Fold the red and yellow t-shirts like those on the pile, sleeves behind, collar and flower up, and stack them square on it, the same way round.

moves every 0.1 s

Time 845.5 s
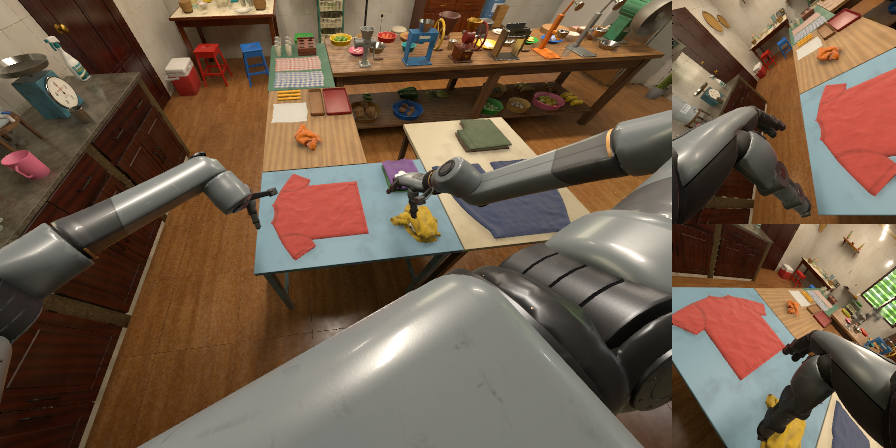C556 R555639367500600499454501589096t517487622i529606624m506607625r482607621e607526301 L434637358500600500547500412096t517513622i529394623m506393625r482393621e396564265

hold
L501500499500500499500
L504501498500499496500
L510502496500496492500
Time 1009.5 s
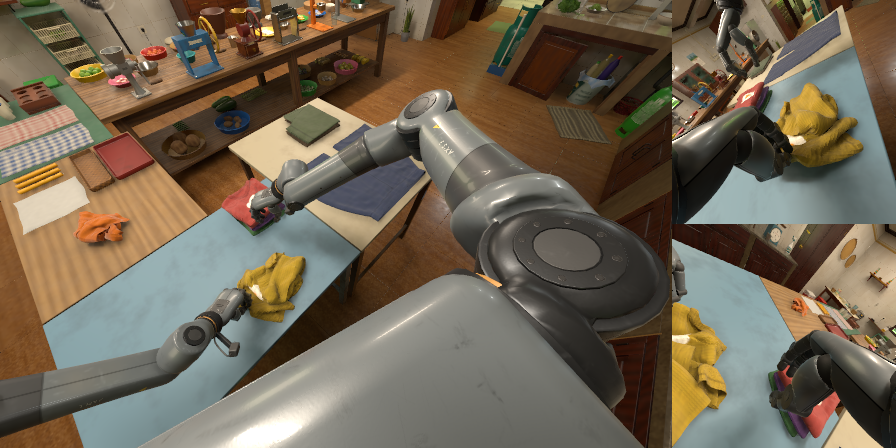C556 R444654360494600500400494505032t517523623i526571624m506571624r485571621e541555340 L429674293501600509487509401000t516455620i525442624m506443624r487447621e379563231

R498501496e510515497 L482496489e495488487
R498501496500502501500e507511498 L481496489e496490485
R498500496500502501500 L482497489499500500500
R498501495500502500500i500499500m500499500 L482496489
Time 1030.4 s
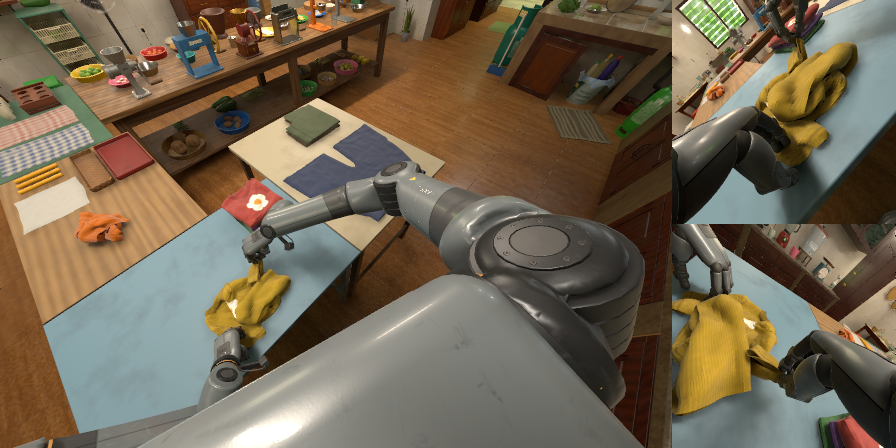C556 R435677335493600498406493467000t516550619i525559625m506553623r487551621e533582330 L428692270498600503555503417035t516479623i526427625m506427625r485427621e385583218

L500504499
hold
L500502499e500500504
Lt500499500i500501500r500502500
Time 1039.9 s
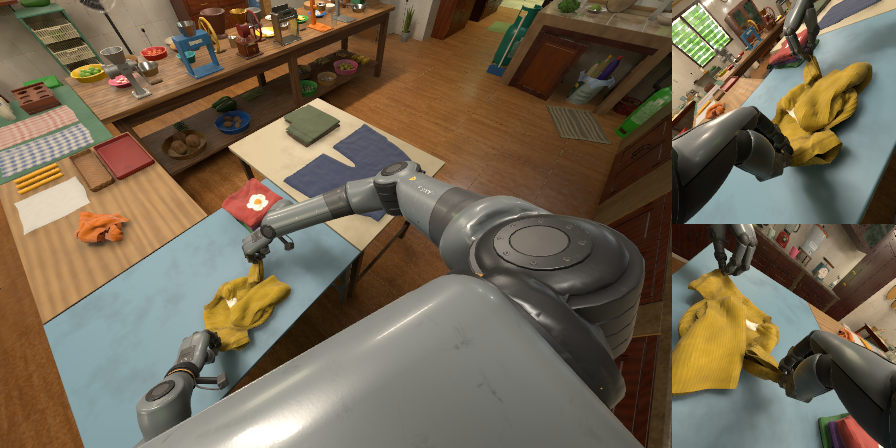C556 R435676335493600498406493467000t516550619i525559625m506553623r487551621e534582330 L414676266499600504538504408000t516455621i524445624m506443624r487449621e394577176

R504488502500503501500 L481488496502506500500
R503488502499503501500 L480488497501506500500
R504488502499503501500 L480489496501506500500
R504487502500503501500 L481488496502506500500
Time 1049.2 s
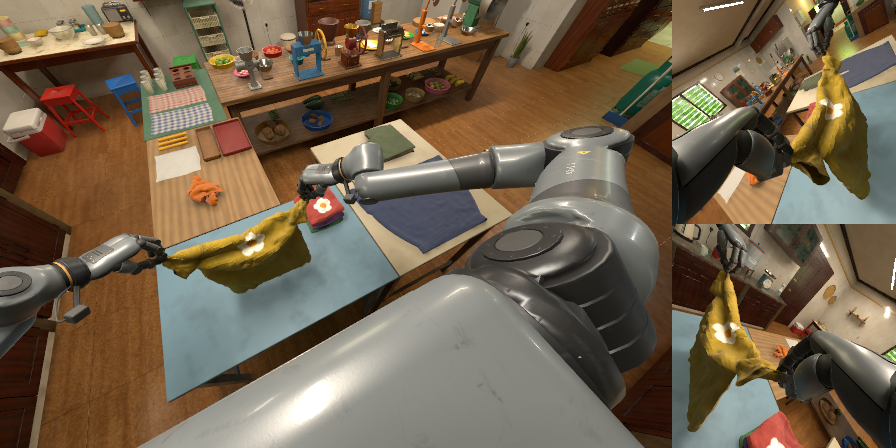C556 R482626361475596508408474529000t516550619i525559625m506553623r487551621e595557320 L389626311510596524463526411000t516455621i524446624m506443624r487449621e383571194

R502500500 L501500501
hold
hold
R498497503500500501500 L494497501501499500500
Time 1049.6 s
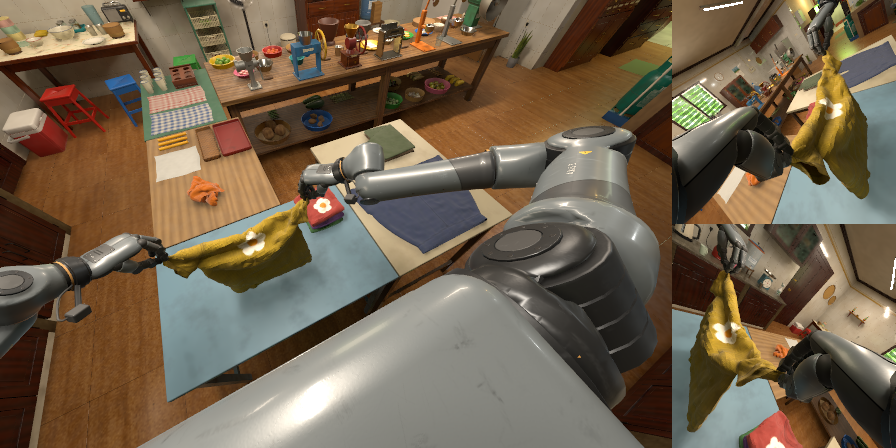C556 R482626361475596508408474529000t516550619i525559625m506553623r487551621e595557320 L389626311510596525463526411000t516455621i524446624m506443624r487449621e383571194

R495493505 L488493502
R493492506501500502500 L486492503502498499500
R493492506501500502500 L486492503502498499500
R494493506500500502500 L486493503502498499500
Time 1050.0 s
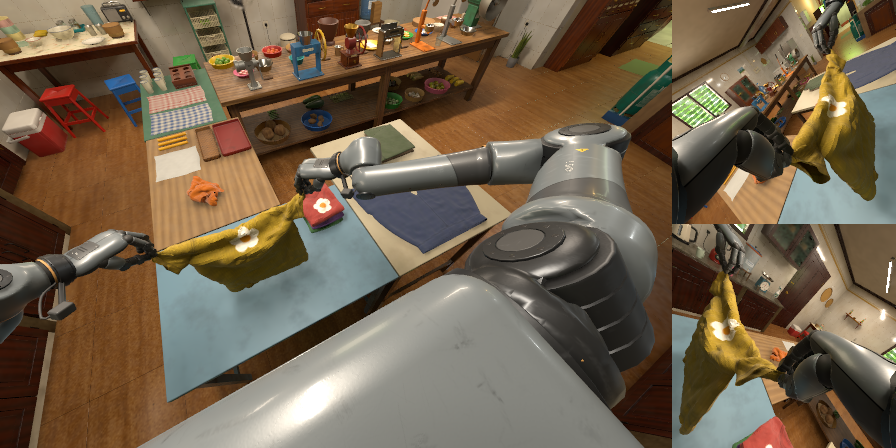C556 R479622364472596509409471528000t516550619i525559625m506553623r487551621e594557322 L383623313510596527466529411000t516455621i524446624m506443624r487449621e383571194

R494492506500500502500 L486492503502498499500
R495492506501500502500 L487492503501498500500
R494492506501500502500 L487492503501498500500
R494492506 L486492503502498500500
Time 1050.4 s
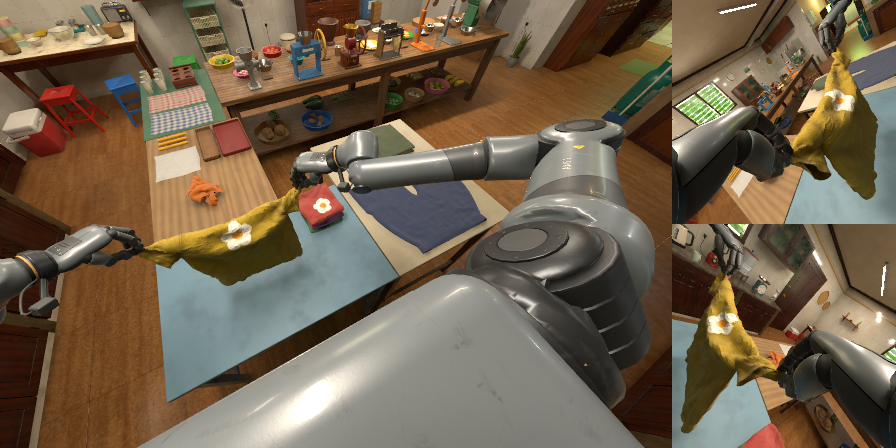C556 R476619366470595509410468528000t516550619i525559625m506553623r487551621e592556323 L376619314510595530469531410000t516455621i524446624m506443624r487449621e383571195

R494493506500500502500 L486493503502498499500
R494493506501500502500 L486493503502498499500
R495493506 L488493502502498500500
R497495504500500501500 L492495501
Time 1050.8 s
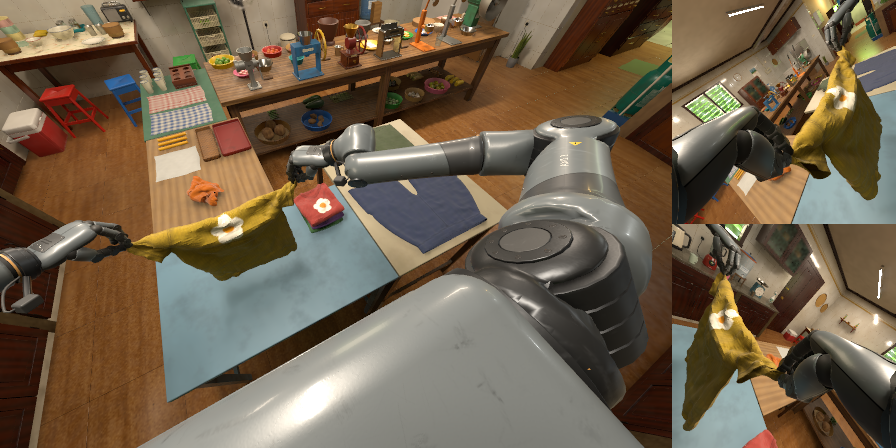C556 R474616369468594510410466528000t516550619i525559625m506553623r487551621e591555324 L371616315510594533472534410000t516455621i524446624m506443624r487449621e383572196

hold
hold
hold
hold
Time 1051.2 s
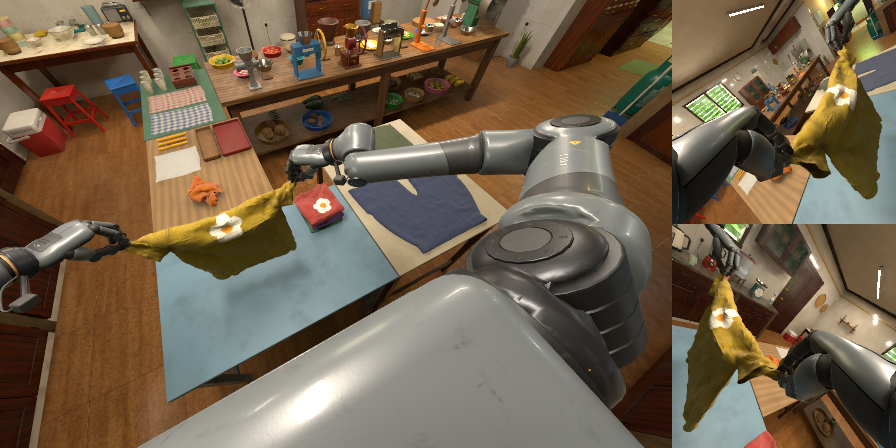C556 R473616369467594510410466528000t516550619i525559625m506553623r487551621e590555325 L371616315510594533472534410000t516455621i524446624m506443624r487449621e383571197

hold
L500500499
hold
hold
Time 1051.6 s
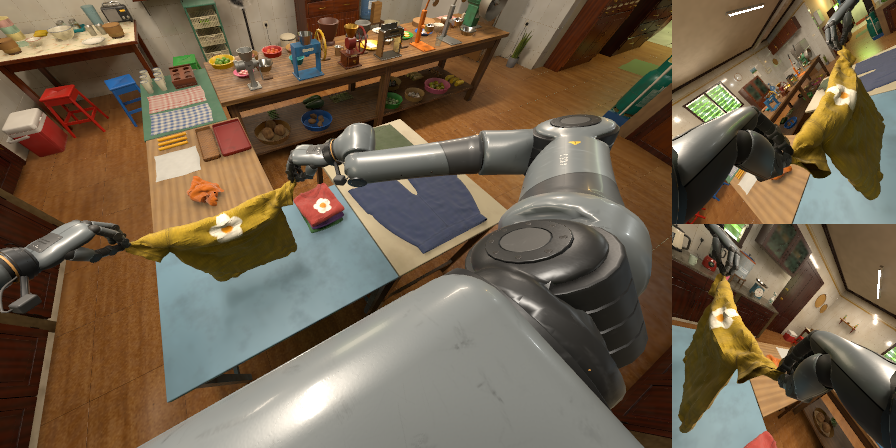C556 R474616369467594510410466528000t516550619i525559625m506553623r487551621e590555325 L371616315510594533472534410000t516455621i524446624m506443624r487449621e383571196

hold
hold
hold
hold
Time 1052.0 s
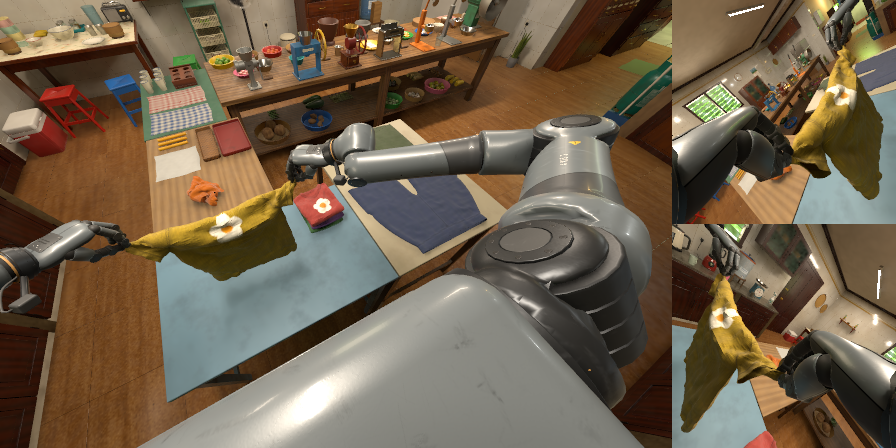C556 R474616369467594510410466528000t516550619i525559625m506553623r487551621e590555325 L371616315510594533472534410000t516455621i524446624m506443624r487449621e383571196

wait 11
Re501502500 L500499500e500503500
Re501503500 Le499504500
Re502503500 Le498504499
R500498500e502502500 Le498504499
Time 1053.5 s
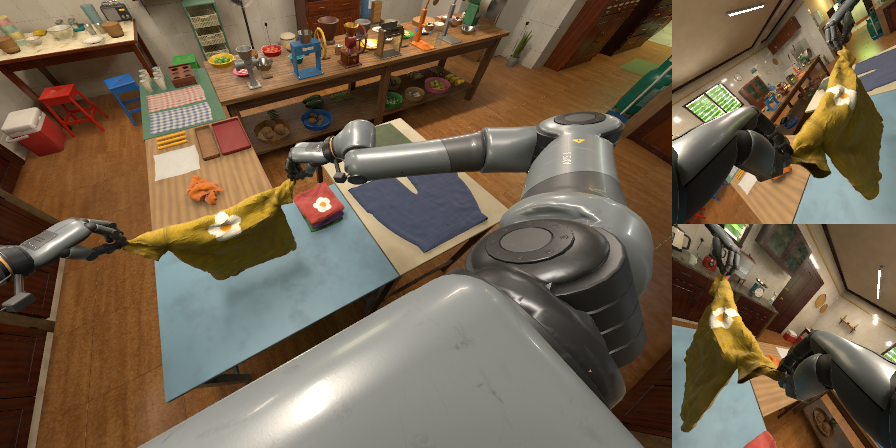C556 R474613369467594510410466528000t516550619i525559625m506553623r487551621e591554325 L371613315510594533472534410000t516455621i524446624m506443624r487449621e382570196

Re502503500 Le498506499
Re502504500 Le498506499
Re502505499 Le497507499
Re502505499 Le497508499
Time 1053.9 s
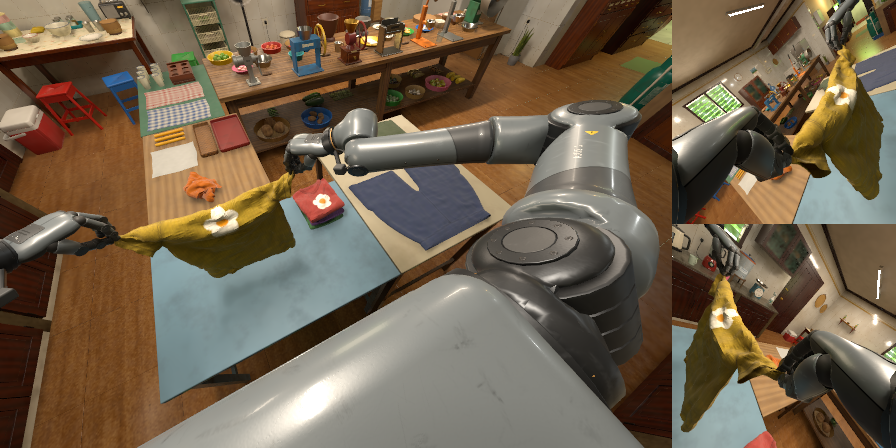C556 R473607369467594510410466528000t516550619i525559625m506553623r487551621e591549325 L371607315510594533472534410000t516455621i524446624m506443624r487449621e381566196

Re502506499 Le497509499
R500499499e502507499 L500499500500500499500e498509499
Re502507498 Le498509500
Re501508498 Le498509500
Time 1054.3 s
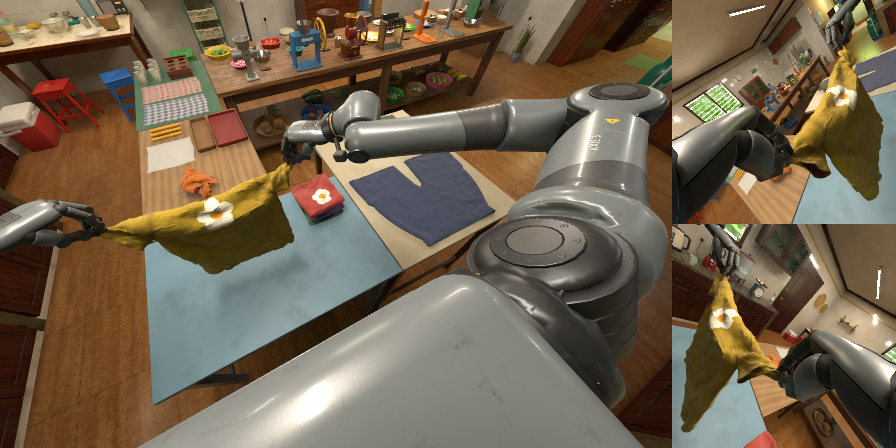C556 R474598369467594510410466528000t516550619i525559625m506553623r487551621e592543324 L371598315511594533472535410000t516455621i524446624m506443624r487449621e380562195

Re501509498 Le498510500
Re501509498 Le498510500
Re501511498 Le498510500
Re501512498 Le499511500
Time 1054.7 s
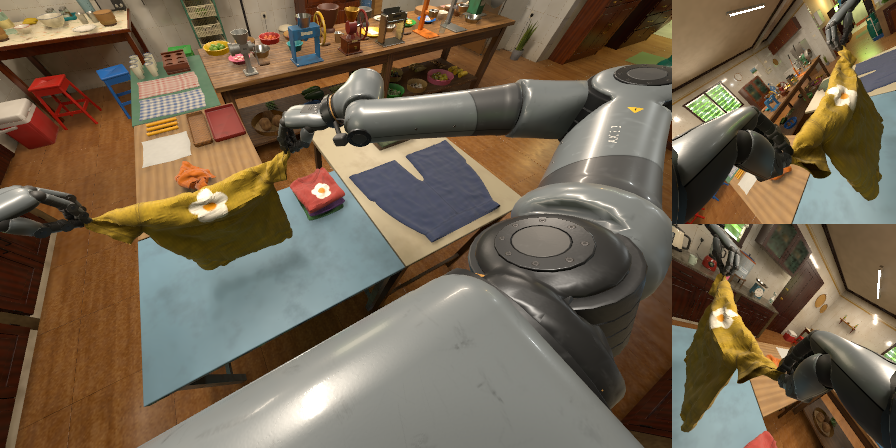C556 R474588369467594510410466528000t516550619i525559625m506553623r487551621e593538323 L371589315511594533472535410000t516455621i524446624m506443624r487449621e379557195

Re501510498 Le499510501
Re501510498 L500500500e499509501
R500500500e501511498 Le499510501
R501501500e501512498 Le499510501
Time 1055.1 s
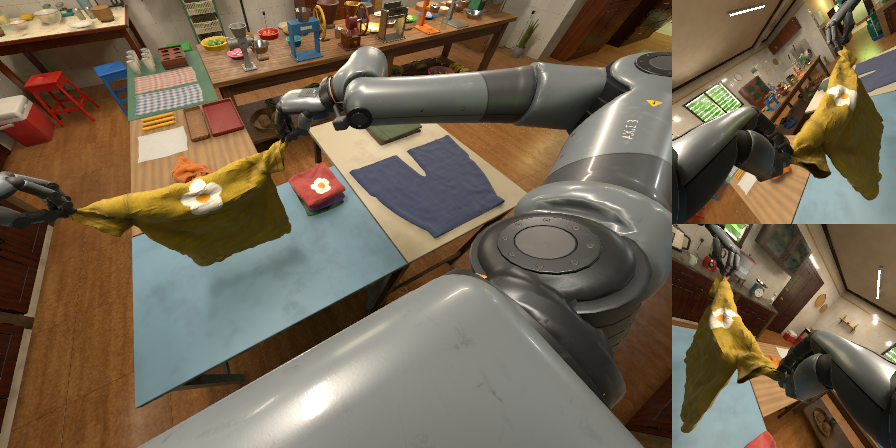C556 R473580369467594510410466528000t516550619i525559625m506553623r487551621e593535323 L371581315511594533472535410000t516455621i524446624m506443624r487449621e379553195

Re501510498 L500500500e499509501
Re500508499 Le499507501
Re500506499 Le500505501
R500500500
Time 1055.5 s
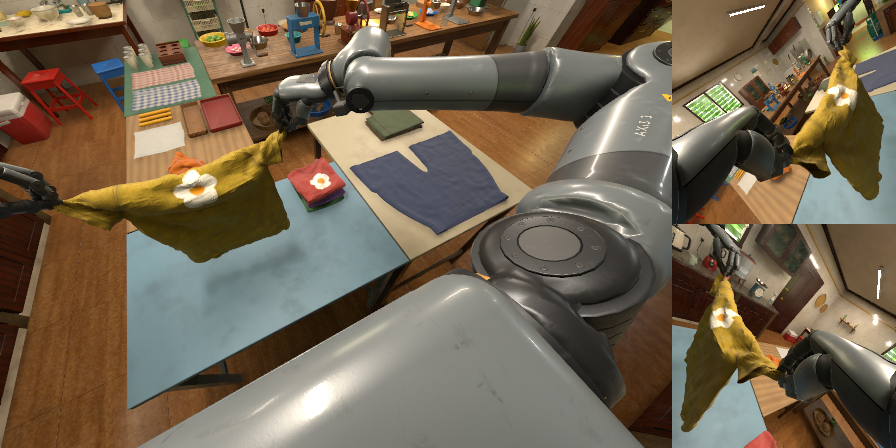C556 R474575369467594510410466528000t516550619i525559625m506553623r487551621e593533322 L371575315511594533472535410000t516455621i524446624m506443624r487449621e379551196

L500501499
Re500502500 Le500502500
L500501500
hold
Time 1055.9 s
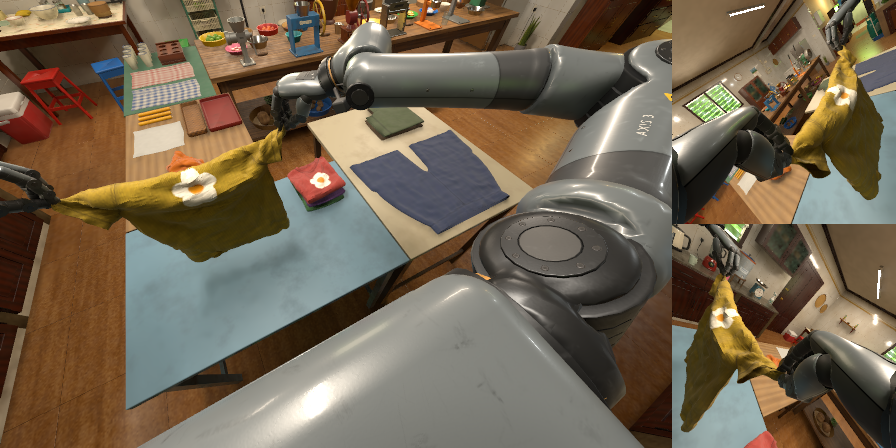C556 R474574369467594510410466528000t516550619i525559625m506553623r487551621e593533322 L371574315511594533472535410000t516455621i524446624m506443624r487449621e379550196

hold
hold
B503500500
B514500501
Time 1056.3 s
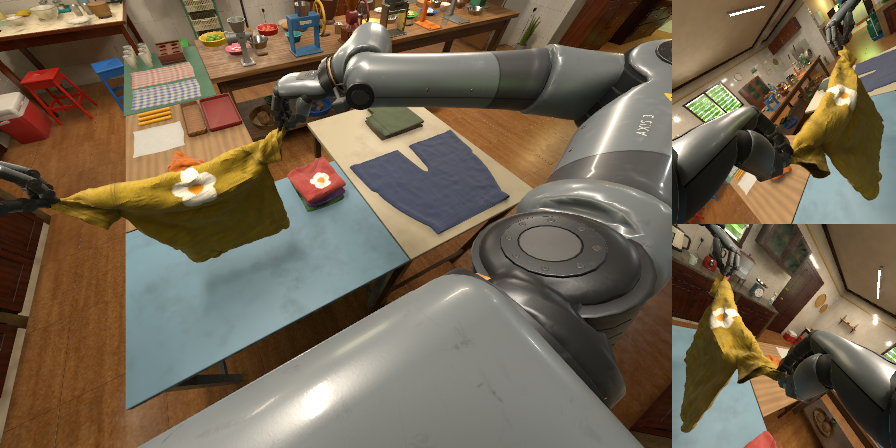C556 R473574369467594510410466528000t516550619i525559625m506553623r487551621e593533322 L371574315511594533472535411000t516455621i524446624m506443624r487449621e378550196

B528500501
L498503505499500500500 B541500500
B549500500
B552500500
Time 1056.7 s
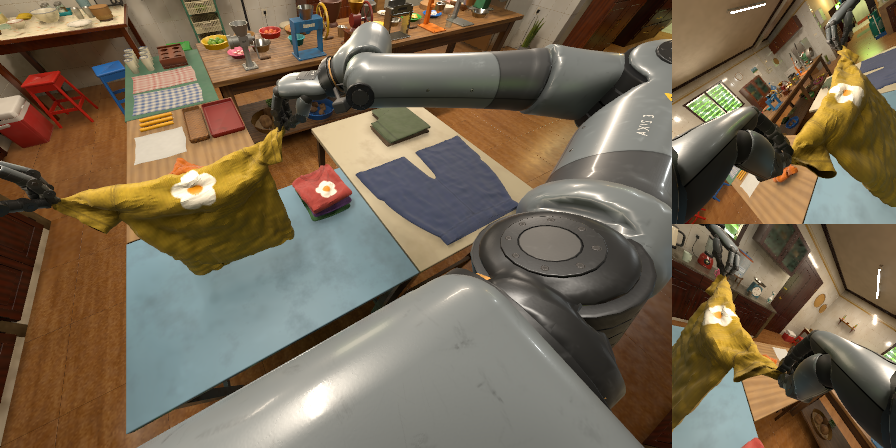C556 R474574369467594510410466528000t516550619i525559625m506553623r487551621e593533322 L371574315510594533472534410000t516455621i524446624m506443624r487449621e378550196

B547500500
L501498497 B536500500
B522500500
B508500500
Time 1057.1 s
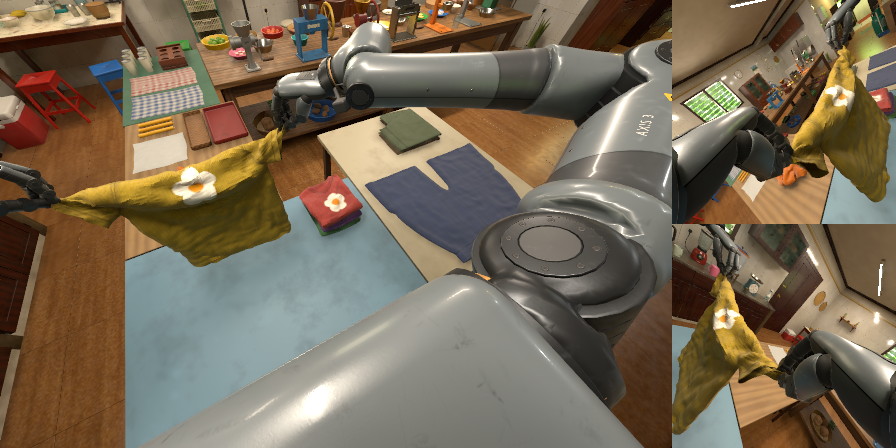C556 R474574369467594509410466528000t516550619i525559625m506553623r487551621e594533320 L371574315511594532472534410000t516455621i524446624m506443624r487449621e379550194

hold
hold
hold
hold
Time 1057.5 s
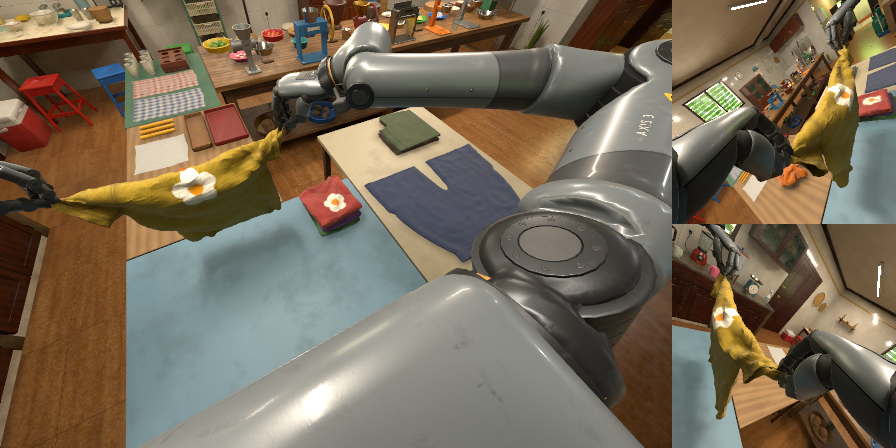C556 R473573369467594510410466528000t516550619i525559625m506553623r487551621e593533323 L371574315510594533472534410000t516455621i524446624m506443624r487449621e378550197

hold
hold
hold
hold
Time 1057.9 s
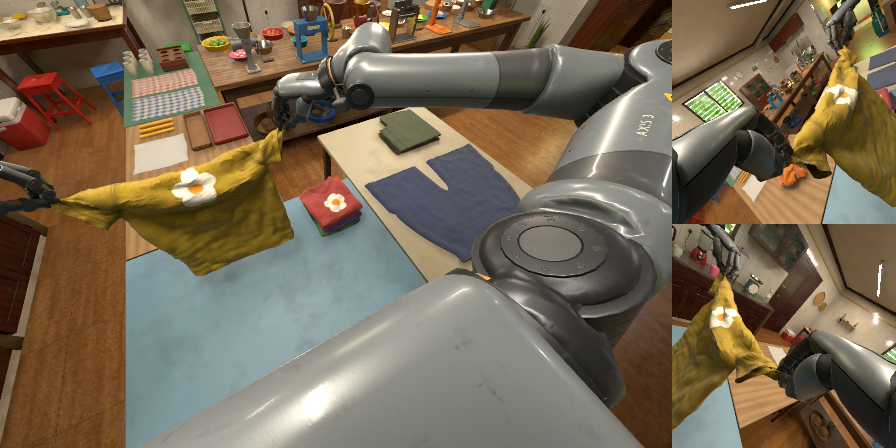C556 R474574369467594510410466528000t516550619i525559625m506553623r487551621e593533322 L371574315510594533472534410000t516455621i524446624m506443624r487449621e379550196

hold
hold
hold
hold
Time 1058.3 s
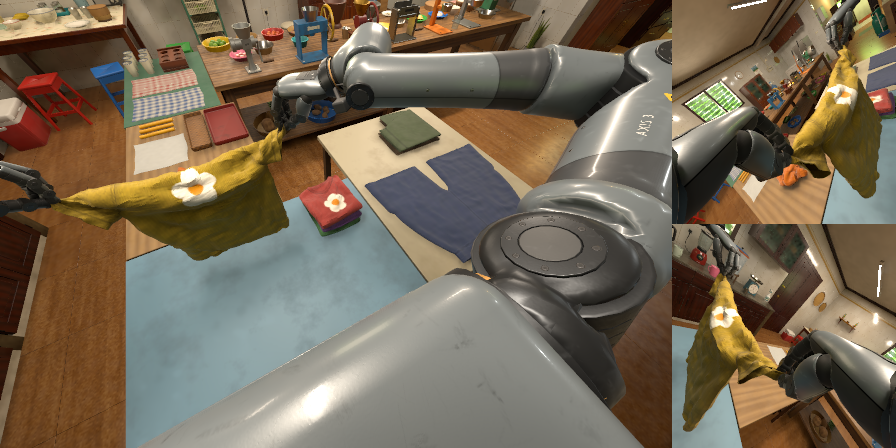C556 R474574369467594510410466528000t516550619i525559625m506553623r487551621e593533322 L371574315510594533472534410000t516455621i524446624m506443624r487449621e379550196

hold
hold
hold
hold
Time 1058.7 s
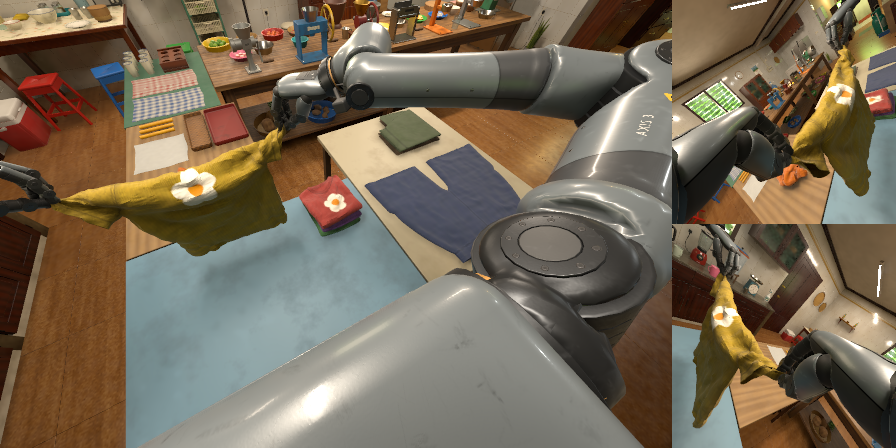C556 R474574369467594510410466528000t516550619i525559625m506553623r487551621e593533322 L371574315510594533472534410000t516455621i524446624m506443624r487449621e378550196

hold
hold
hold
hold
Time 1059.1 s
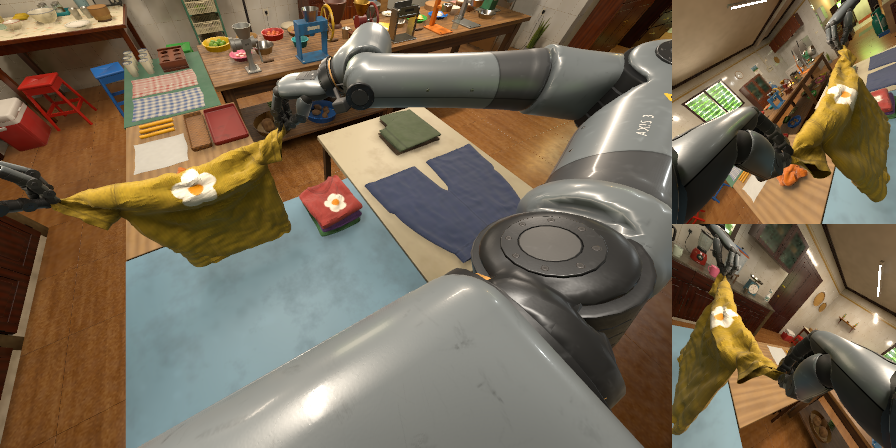C556 R474574369467594510410466528000t516550619i525559625m506553623r487551621e593533322 L371574315510594533472534410000t516455621i524446624m506443624r487449621e379550196

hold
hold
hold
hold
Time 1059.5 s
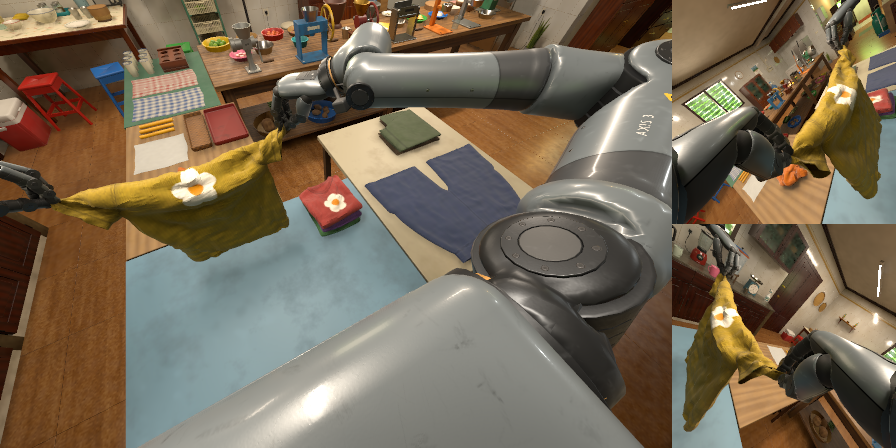C556 R474574369467594510410466528000t516550619i525559625m506553623r487551621e593533322 L371574315510594533472534410000t516455621i524446624m506443624r487449621e379550196

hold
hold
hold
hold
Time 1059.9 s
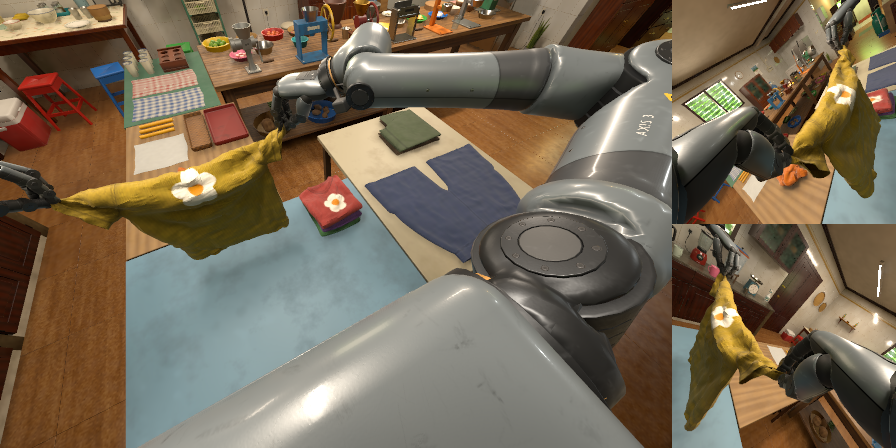C556 R474574369467594510410466528000t516550619i525559625m506553623r487551621e593533322 L371574315510594533472534410000t516455621i524446624m506443624r487449621e379550196

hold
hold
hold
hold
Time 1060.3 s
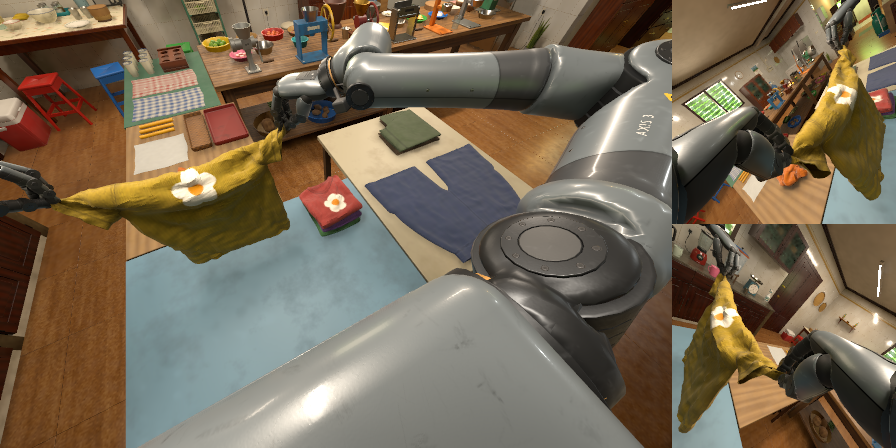C556 R474574369467594510410466528000t516550619i525559625m506553623r487551621e593533322 L371574315510594533472534410000t516455621i524446624m506443624r487449621e379550196

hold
R499500501 L499500501
R495504510 L495504510
R490508519500501501500 L490508519501499500500
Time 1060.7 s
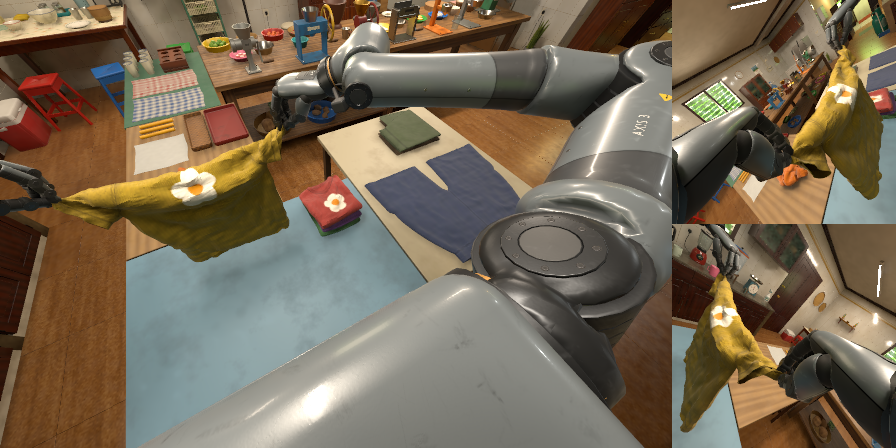C556 R473574371467594510410466528000t516550619i525559625m506553623r487551621e592534324 L370575317511594533472534410000t516455621i524446624m506443624r487449621e378551198

R487510524 L487510524
R487510525500501501500 L487510525501499500500
R488510523501502501500 L488509524501498500500
R489509522 L489509522
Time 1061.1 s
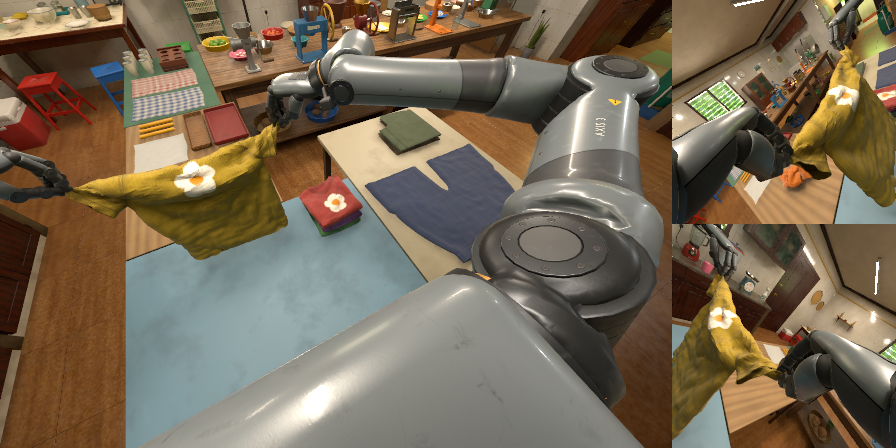C556 R467579381466594511411465530000t516550619i525559625m506553623r487551621e585539329 L364579327510594534474535410000t516455621i524446624m506443624r487449621e377557208

R489508522 L489509522501499500500
R488509523500501501500 L488509523501499500500
R488510523500502501500 L487510523501498500500
R488510523501502501500 L488510523
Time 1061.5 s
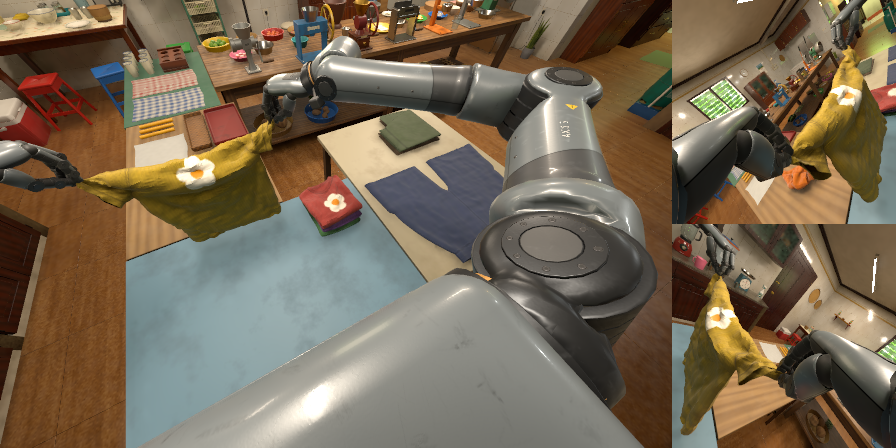C556 R462583391466593511412464531000t516550619i525559625m506553623r487551621e577544334 L359583338510593535476537410000t516455621i524446624m506443624r487449621e377561220

R488509523e480505509 L488509523501498500500
R490509521501501501500e482505507 L489508521
R494508513 L494509513
R498508505 L498508504
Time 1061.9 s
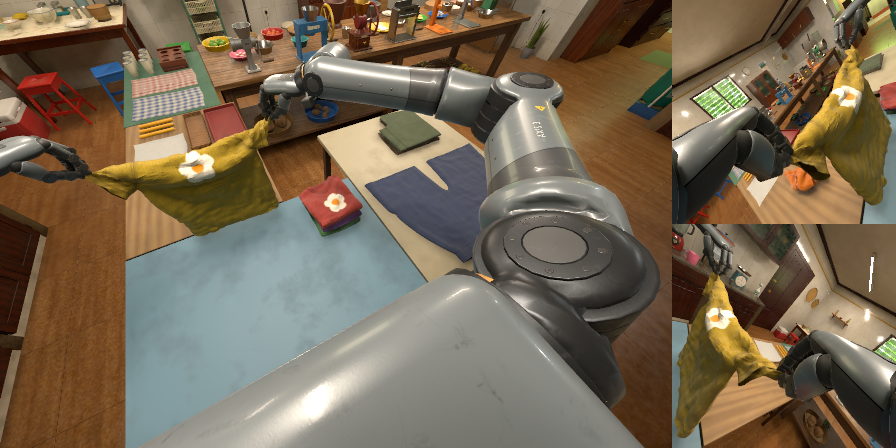C556 R457587400465593513413463532000t516550619i525559625m506553623r487551621e569547337 L354587346510593536477537410000t516455621i524446624m506443624r487449621e379563231

R500507500 L500508499
R501506499 L500506499
R500504500 L500504500
hold
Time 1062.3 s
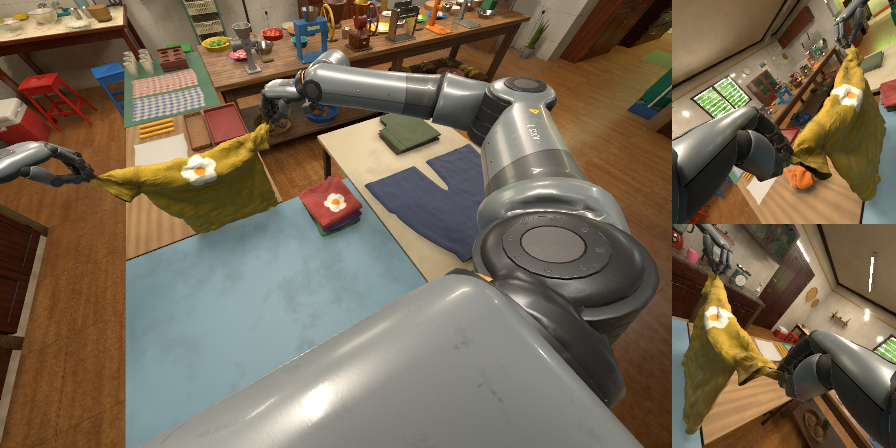C556 R457590401465593513413463532000t516550619i525559625m506553623r487551621e569548337 L354590347510593536477537410000t516455621i524446624m506443624r487449621e379564232

hold
hold
R501499499
hold
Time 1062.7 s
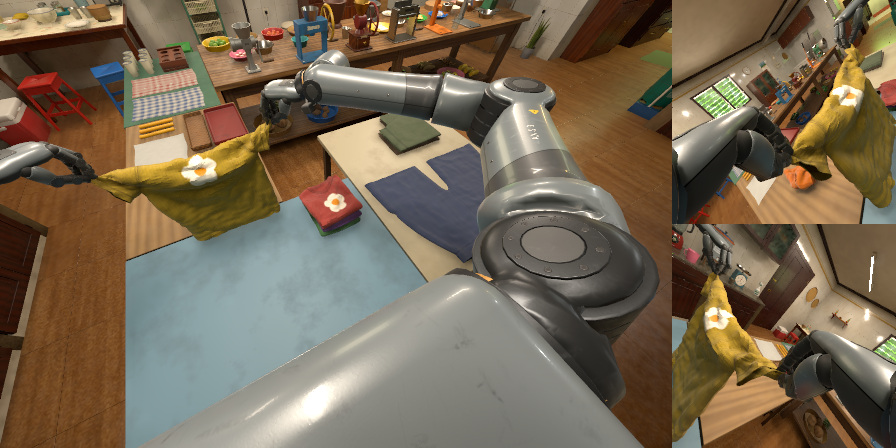C556 R457590401465593513413463532000t516550619i525559625m506553623r487551621e569548337 L354591347510593536477537410000t516455621i524446624m506443624r487449621e379564231

R501499499 L500499499
R501499499 L500499500
hold
L501499500
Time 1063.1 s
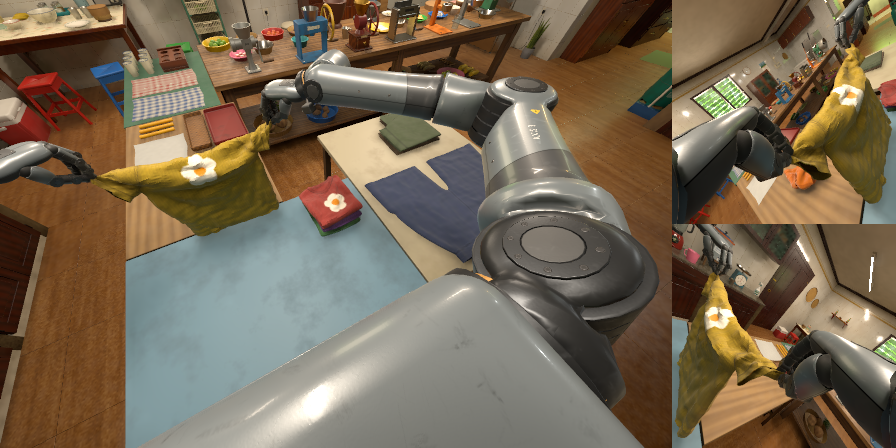C556 R457590400465593513413463532000t516550619i525559625m506553623r487551621e569548337 L354590347510593536477537410000t516455621i524446624m506443624r487449621e379564231

hold
hold
R502508496 L502508496
R504516493 L504516492
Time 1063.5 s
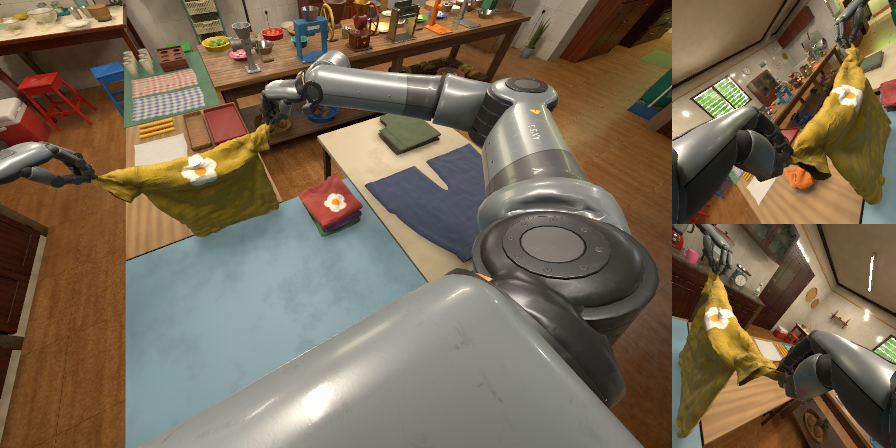C556 R457591400465593513413462532000t516550619i525559625m506553623r487551621e570548337 L355592346510593536477537410000t516455621i524446624m506443624r487449621e379565230

R505519492 L504518491
R504518492 L504517492
R504519491 L504519492
R505519491 L505519491
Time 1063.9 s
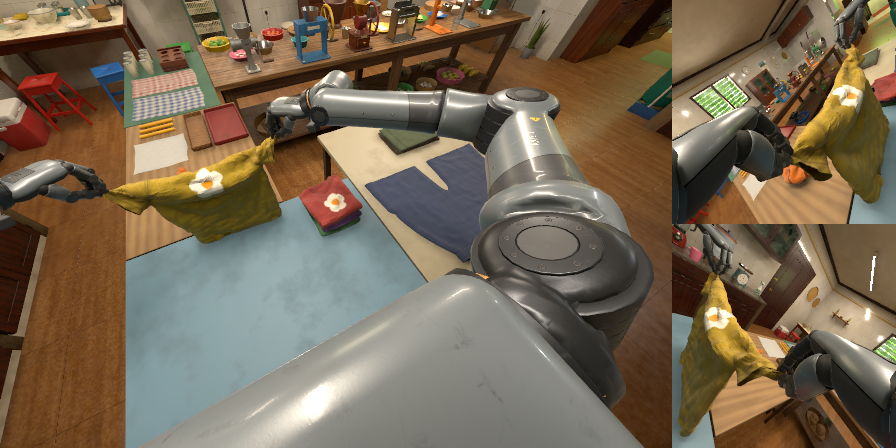C556 R459600396465593513413463532000t516550619i525559625m506553623r487551621e572551336 L356600342510593536477537410000t516455621i524446624m506443624r487449621e380569226

R508520486499499499500 L508520485499501500500
R510521480 L511521480
R512521477500499499500 L512520477499502501500
R512521476500498498500 L512520476498502501500
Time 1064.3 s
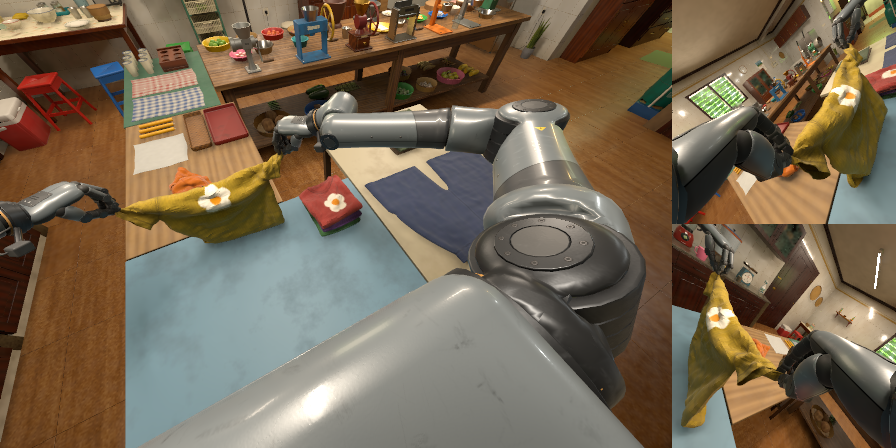C556 R463609388466593512412464531000t516550619i525559625m506553623r487551621e578555333 L361609334509593535475536410000t516455621i524446624m506443624r487449621e380572217

R512521477499498498500 L512521477498502500500
R511522478499498499500 L512522478499502500500
R511522478499498499500 L511521478499502500500
R512521478499498498500 L512521478498502500500
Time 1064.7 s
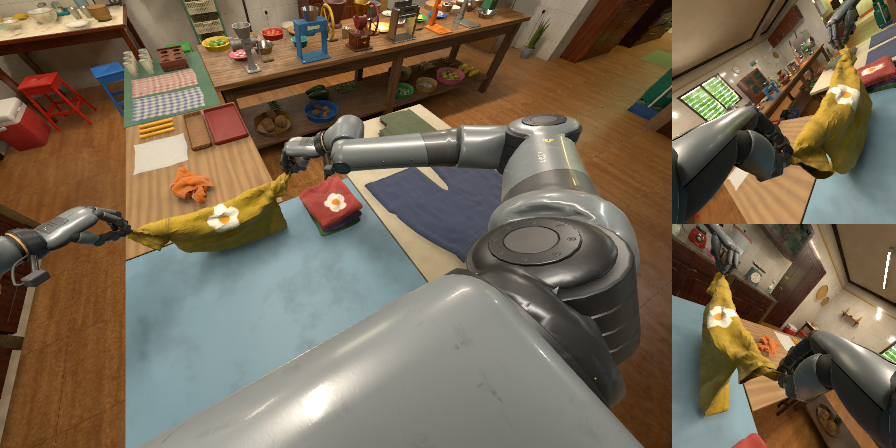C556 R469619378468594510410466529000t516550619i525559625m506553623r487551621e583558329 L366619324510594532473534410000t516455621i524446624m506443624r487449621e382574207

R512521478499498498500 L512521478498502500500
R511521477 L512521477498502500500e507507481
R511521477499499498500 L512521477498502501500
R512522478499498498500 L512522478
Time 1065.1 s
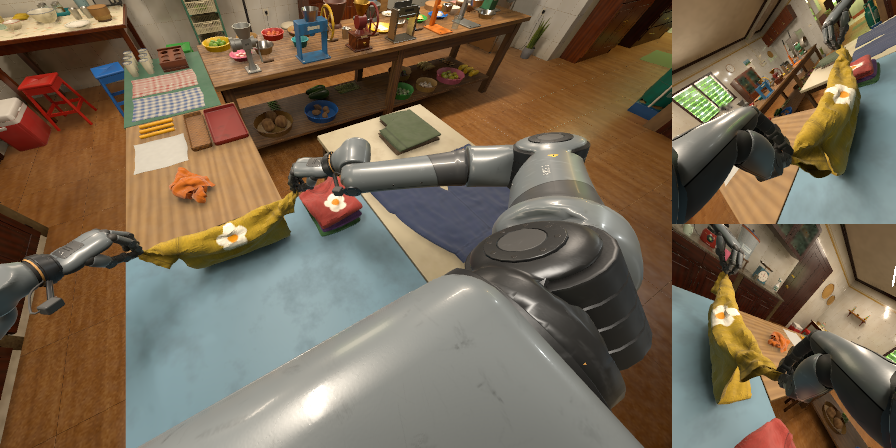C556 R474628368471595508409469527000t516550619i525559625m506553623r487551621e588563324 L371628314510595529470531410000t516455621i524446624m506443624r487449621e384576199

R512522478500498499500 L512522478498501500500
R511522478500498498500 L512521478498502500500
R511521478499498498500 L511520478498502500500
R512521478499498499500 L512521478498502500500
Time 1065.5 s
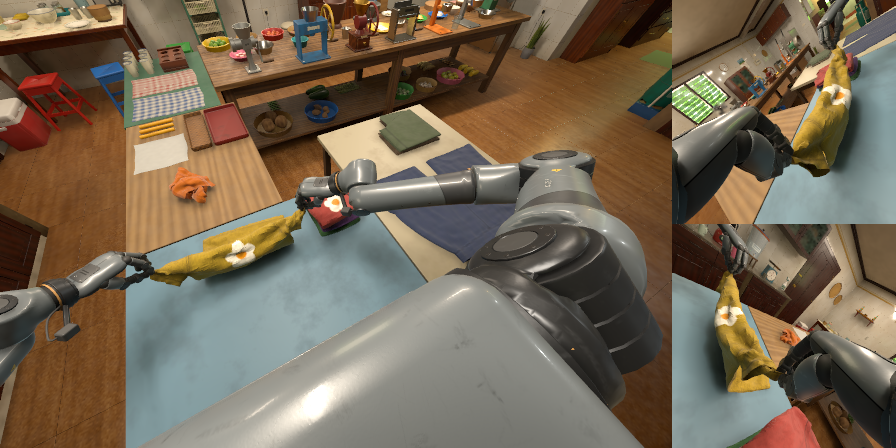C556 R479638358473596507407472524000t516550619i525559625m506553623r487551621e593568319 L376638305510596526468528410000t516455621i524446624m506443624r487449621e387578191

R511520478499498498500 L512520478498502501500
R511519478499498498500 L512519479498503501500
R511519479500497498500 L511518479498503501500
R511519479500497498500 L511518479498503501500
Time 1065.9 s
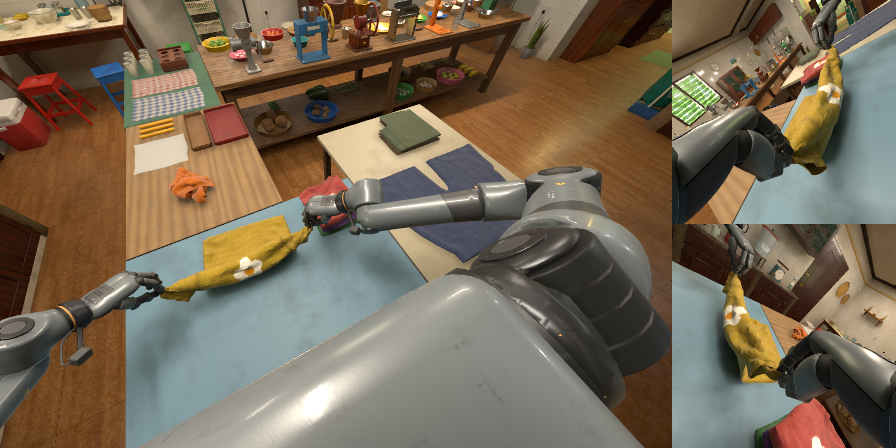C556 R484647349475597506406475521000t516550619i525559625m506553623r487551621e596571314 L381647295510597523464525410000t516455621i524446624m506443624r487449621e390579185

R511518478499497497500 L511518478498502501500
R511518478 L512518478498502501500
R511519479499498498500 L512518479498503501500
R511519478499497498500 L511518479498503500500
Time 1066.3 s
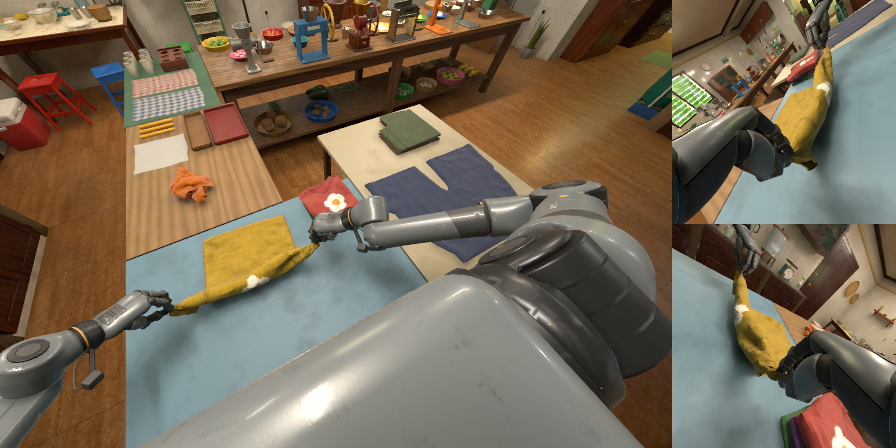C556 R489655339478598504404478518000t516550619i525559625m506553623r487551621e599575310 L386655285509598520460522411000t516455621i524446624m506443624r487449621e393579180

R511519479500497497500 L511518479498503500500
R511519479500497497500 L511518479498503501500
R511518479499497498500 L512518479498503501500e510504490
R511518479499497498500 L512518479497502501500
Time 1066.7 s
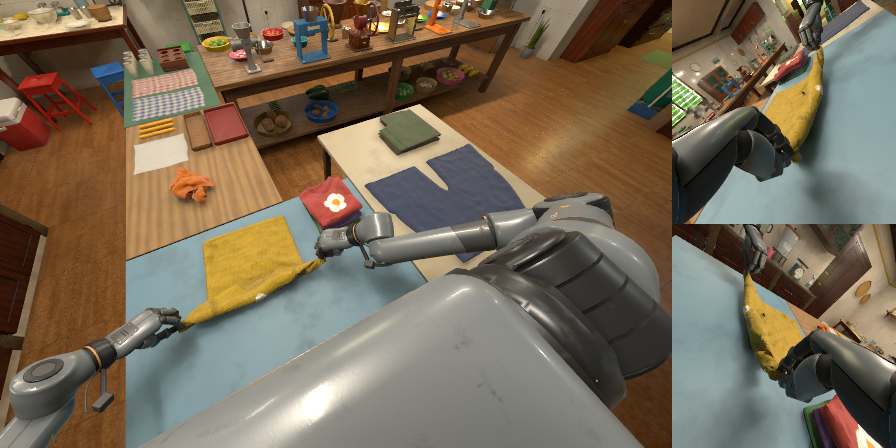C556 R494664329482598502403482514000t516550619i525559625m506553623r487551621e601577305 L392664276509598517456519412000t516455621i524446624m506443624r487449621e397581175

R509515482500498497500 L509515482497502501500
R507512485500498497500 L508512486497503501500
R507511487500498497500 L507511487497503502500
R507512488499498497500 L507511487498502502500
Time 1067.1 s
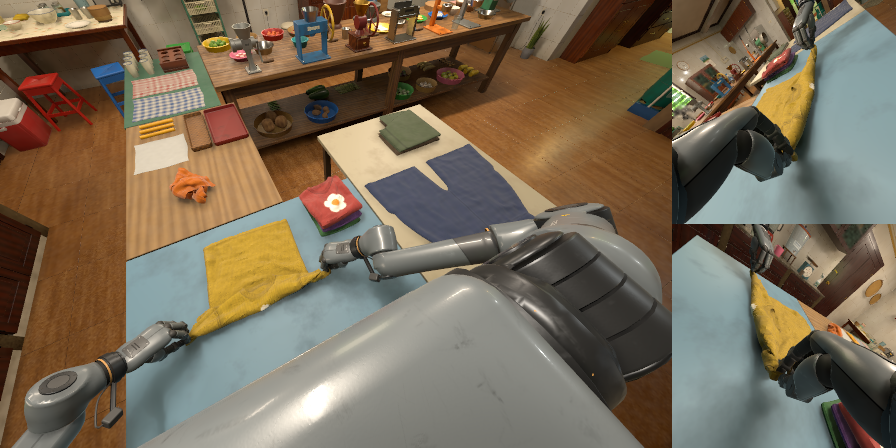C556 R498670322486599502402486510000t516550619i525559625m506553623r487551621e602580302 L395670269507599512452514413000t516455621i524446624m506443624r487449621e399580173

R506511487499497497500 L507511487498502501500
R506510487500498497500 L507510488497502501500
R503506493500499498500 L504506493
R501502498 L501502498
